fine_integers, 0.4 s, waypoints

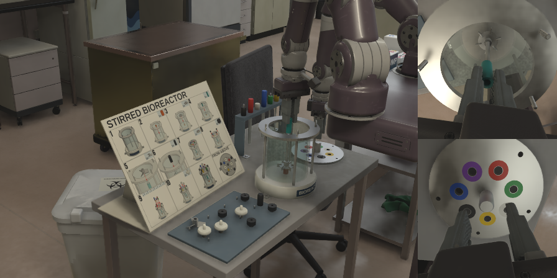R 388 -285 80, 0 0 -100, 30 -95 0, 45. L 348 -17 221, 0 0 -100, -45 -89 0, 14. Base. Camera -407 1241 782, 59 -70 -40, -76 -65 0
38848,-28473,7973,-31039,-4823,52,4464,34826,-1706,22100,-30556,7209,-44,1394,0,0,0

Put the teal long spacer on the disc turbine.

38848,-28477,7972,-31051,-4826,59,4464,34900,-1733,17924,-30565,7215,-69,958,-3,8,1
